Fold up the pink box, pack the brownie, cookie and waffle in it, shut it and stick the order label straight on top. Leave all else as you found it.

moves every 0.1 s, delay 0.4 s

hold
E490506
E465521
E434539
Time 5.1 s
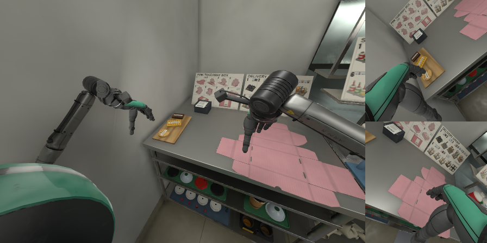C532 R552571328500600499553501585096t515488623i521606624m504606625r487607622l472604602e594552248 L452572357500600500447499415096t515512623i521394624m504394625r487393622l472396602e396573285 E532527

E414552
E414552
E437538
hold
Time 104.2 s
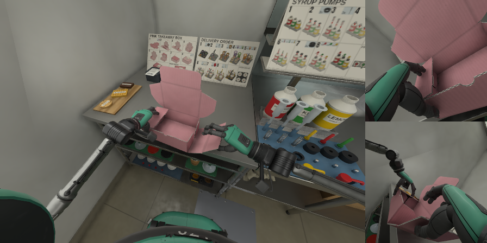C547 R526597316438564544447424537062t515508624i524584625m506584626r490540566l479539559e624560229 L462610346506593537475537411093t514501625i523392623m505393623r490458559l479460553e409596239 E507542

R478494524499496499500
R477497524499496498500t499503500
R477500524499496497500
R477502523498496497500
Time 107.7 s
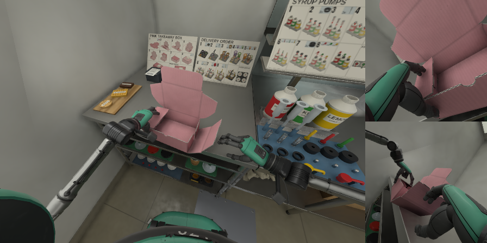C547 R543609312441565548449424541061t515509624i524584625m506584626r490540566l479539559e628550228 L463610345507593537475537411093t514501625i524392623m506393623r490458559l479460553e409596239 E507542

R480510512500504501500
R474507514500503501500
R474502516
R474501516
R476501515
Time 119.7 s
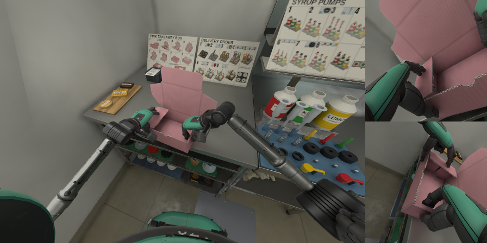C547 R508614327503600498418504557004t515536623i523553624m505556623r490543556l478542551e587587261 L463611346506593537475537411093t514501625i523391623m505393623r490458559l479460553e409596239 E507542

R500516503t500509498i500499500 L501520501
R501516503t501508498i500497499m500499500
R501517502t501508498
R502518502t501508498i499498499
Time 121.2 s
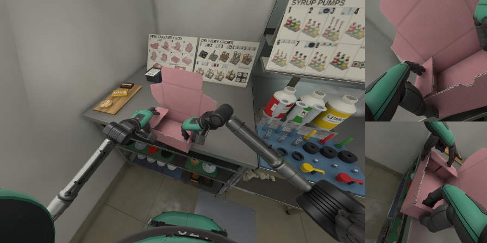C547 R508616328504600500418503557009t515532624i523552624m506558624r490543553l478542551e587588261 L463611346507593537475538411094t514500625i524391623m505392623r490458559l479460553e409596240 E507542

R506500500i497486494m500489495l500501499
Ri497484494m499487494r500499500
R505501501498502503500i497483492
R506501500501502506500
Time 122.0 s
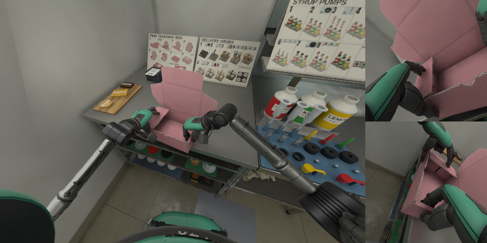C547 R509614327500600499418501557004t514535624i525552625m504556624r490544556l478542551e589588259 L463611345507593537474538411094t514501625i524391623m506392623r490458559l479460553e409596238 E507542

R507502500506502511500
R507502500506502512500
R507502500506502512500
R507501500506502512500m502486491
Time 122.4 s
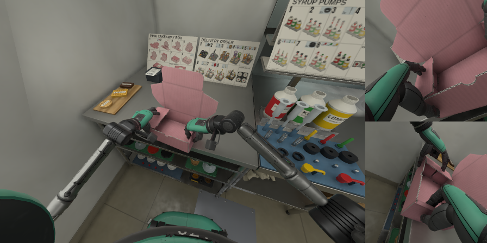C547 R509614326488599507419486556004t511535624i517552624m503555624r490545557l478542551e593589252 L463611345507592537474538411094t515501625i525391623m507392623r490458559l479460553e409596239 E507542

R506502500506502512500
R506502500506501512500
R506502500506501512500t507529487m500484490
R506501500507501512500
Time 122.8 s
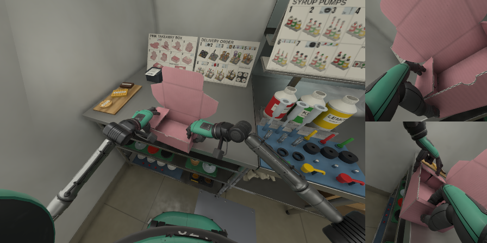C547 R510614326474595517422469554005t511535624i517553625m503556625r490544558l478542551e596591244 L463611345507592537474538411094t515501625i525391623m507392623r490458559l479460553e409596239 E507542

R506500500507501511500
R505499501505501508500
R504498501502500505500
R503498502498499499500
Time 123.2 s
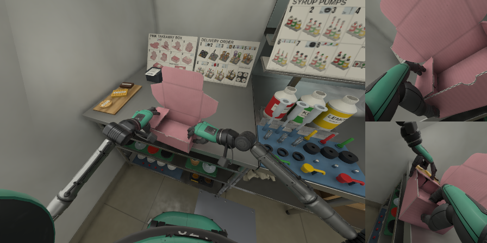C547 R510614326460588525428453552006t511536623i517556625m505557626r490543556l478542551e599591237 L463611345507592537474538411094t515501625i525391623m507392623r490458559l479460553e409596238 E507542

R501498502494499493500
R500499503493500490500
R500501503492500488500i502478491m502483489
R500502503491500487500
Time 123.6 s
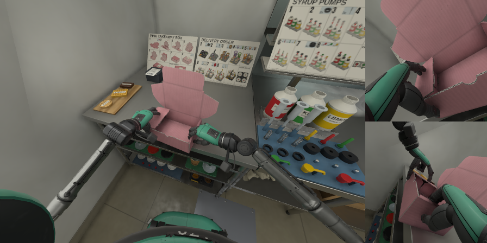C547 R511615326455584529432446550007t510536623i517558625m503557626r490543556l478542551e600591234 L463611345508592537474538411094t515501625i525391623m507392623r490458559l479460553e409596238 E507542

R499504504489500487500
R499506504488500486500i497483492
R498506504488499485500
R498506504488499484500t507527488m504482489
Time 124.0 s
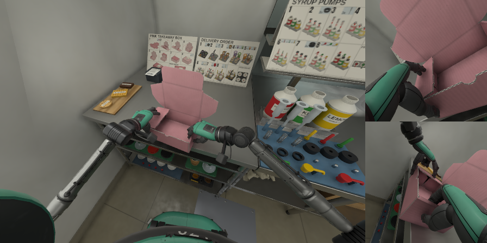C547 R510614326469593519424464554005t511537623i519555625m503557625r490543556l478542551e597591242 L463611345507592537474538411094t515501625i525391623m507392623r490458559l479460553e409596239 E507542

R497507504488499485500
R498508504491499490500
hold
R501506501497499499500t507529487
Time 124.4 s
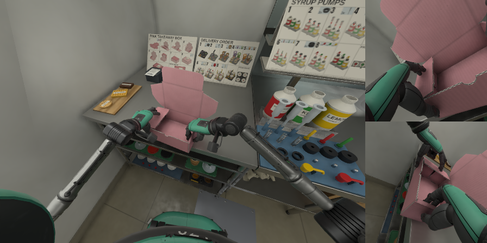C547 R510614327488599506420486558004t512538623i524554625m501558625r491541551l478542551e593589253 L463611346507592537474538411094t515501625i525391623m507392623r490458559l479460553e409596239 E507542

hold
hold
R501508501t507523491i497488495m501488494
R501510501t507518494i497490496m501490495
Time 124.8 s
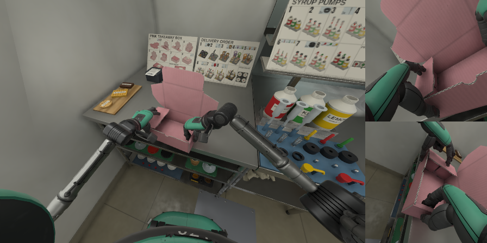C547 R510614327502600497419503558003t512536624i524552625m504556623r490543556l478542551e589587260 L463611345507592537474538411094t515501625i525391623m507392623r490458559l479460553e409596239 E507542

R501513501t506515495i498492497m501492496
R501516501t505512496i498493497m500493497
R501517500t503513496i499495498m500497499
R501518500t503512497m500497500
R501518500t503511497i499496499m500498500
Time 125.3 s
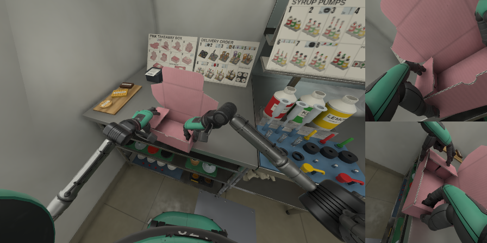C547 R510614327502600496419504558004t513535624i523552625m506556623r490543556l478542551e588587261 L463611345507592537474538411094t515501625i525391623m507392623r490458559l479460553e409596239 E507542

R502519500
Rt503511497i499497499
R502519500m500499500
hold
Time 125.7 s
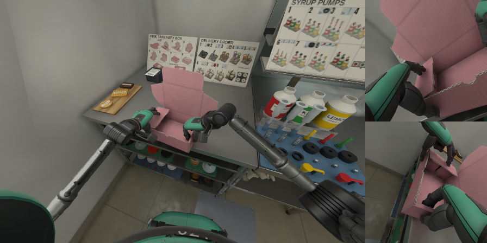C547 R509615328502600497418503558005t512534624i524552625m506555624r490543554l478542551e588587261 L463611346507592537474538411094t515500625i525391623m507392623r490458559l479460553e409596239 E507542

Rt503510498
hold
Rt503510497
hold
R502519499
hold
R502517499t504518495i498494498m500495498r500499503l501499501
R503514499497501501500t505529488i497489495m499490495
R503511499t506534484i497486493m499488493
R502508500498500502500t506534484i497485492m499487493r500500502
R502505500i496485493
R502502500499501502500l500501500
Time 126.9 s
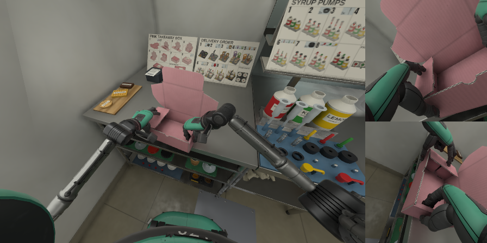C547 R509615328503600498418503557005t513533624i523552625m506555624r490543554l478542551e588587261 L463611346507592537474538411094t515500625i525391623m507392623r490458559l479460553e409596239 E507542

R502501500499501502500r499500501
hold
R503502501500500504500t507532485i498483492r500499500
R504502501503500507500
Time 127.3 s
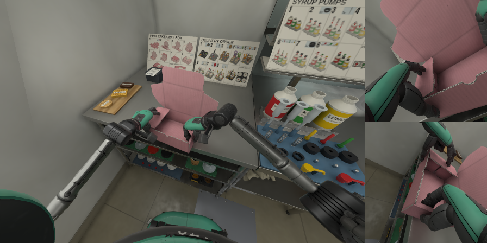C547 R510615327502600498418503557004t512535624i525552625m505555624r490544555l478541551e589587260 L463611345507592537474538411094t515500625i525391623m507392623r490458559l479460553e409596239 E507542

R505501500505501510500
R505501500506502511500
R505501500506501511500
R505502500506501512500
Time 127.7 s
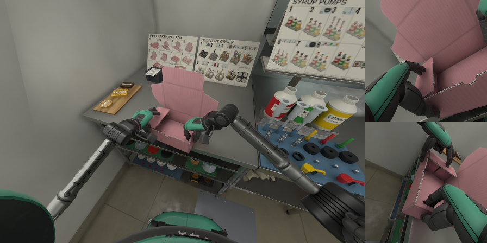C547 R510614326499600499418500557004t512536624i522553625m505556625r490544556l478542551e590587259 L463611345507592537474538411094t515501625i525391623m507392623r490458559l479460553e409596238 E507542

R505502500506502512500
R505501500506502512500
R505501501506501512500
R505502501506501512500i493483492m500485491l500500499
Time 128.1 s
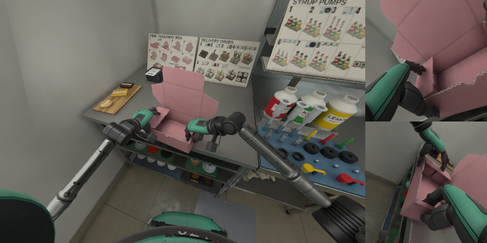C547 R510614326487599508419484556004t513535624i526552625m505555625r490545557l478542551e594589251 L463611345507592537474538411094t515501625i525391623m507392623r490458559l479460553e409596238 E507542

R505502501506501512500
R504501501506500512500
R504500500507500513500i490481491m499484490
R504500500508500513500
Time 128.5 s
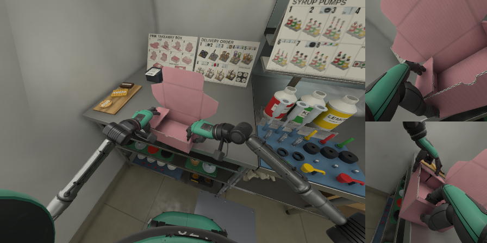C547 R510614326473594518423467554004t513536624i526552625m505556625r490544558l478542551e597590243 L463611345507592537474538411094t515501625i525391623m507392623r490458559l479460553e409596239 E507542

R504500501508500511500
Rt509532486i492477490
R503499502501499502500
R501499503497498495500
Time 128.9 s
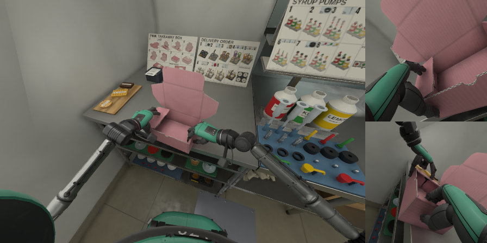C547 R510614326460588526429452552005t513535624i529555626m505556626r490543556l478542550e600591237 L463611345507592537474538411094t515501625i525391623m507392623r490458559l479460553e409596238 E507542

R500500504494498491500t511531486i495476490m502483489
R500501505492499490500
R499501505491500489500
R498502504490500488500t509531486i494480490m495486492
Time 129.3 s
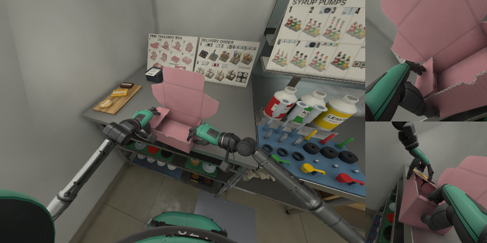C547 R511614326456585529432448551007t510536623i524558627m503557626r490543556l478542550e600591235 L463611345507592537474538411094t515501625i525391623m508392623r490458559l479460553e409596239 E507542

R498504504490499487500
R497505504489499486500m496485491
R497506505488499485500t509530486m499483489
R497508505487498485500
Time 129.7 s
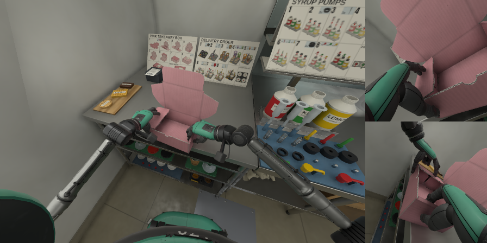C547 R510614326472594518424467556003t513536624i525553626m510556625r490543555l478542550e597590244 L463611345507592537474538411094t515501625i525391623m507392623r490458559l479460553e409596239 E507542

R498508505489499488500
Rt510532485m501485492
R501506503497500498500
hold
